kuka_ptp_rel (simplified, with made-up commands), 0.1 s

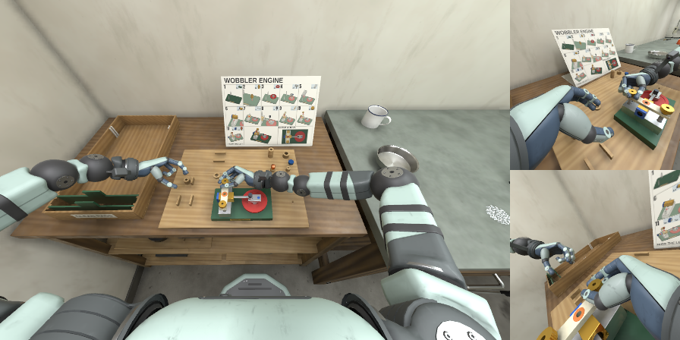R joints 82 28 61 98 -22 -10 -18, 446 116 105, -46 88 -16, 89 46 0, 6, tips 13 25 103, 14 43 104, 5 44 58, -9 36 48. L joints 147 78 22 112 22 -33 -47, 439 246 141, -25 -68 -69, -94 35 0, 44, tips 12 -11 105, 20 -67 105, 5 -68 105, -8 -34 55. Torso joints 750. Base. Head 0 53. Camera 129 3 595, 60 0 -80, 0 -100 0

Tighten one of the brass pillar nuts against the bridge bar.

R: PTP_REL {A1 -0.01, A2 0.21, A3 0.02, A4 -0.19, A5 -0.15, A6 -0.42, A7 0.04}
R: GRIP(4.4)
R: SET_thumb({thumb_x -0.5, thumb_y -1.7, thumb_z 0.4})
R: SET_index({index_x -0.3, index_y 3.0, index_z 0.2})
L: PTP_REL {A1 -0.09, A2 -0.09, A3 0.03, A4 -0.01, A5 -0.10, A6 0.02, A7 0.06}
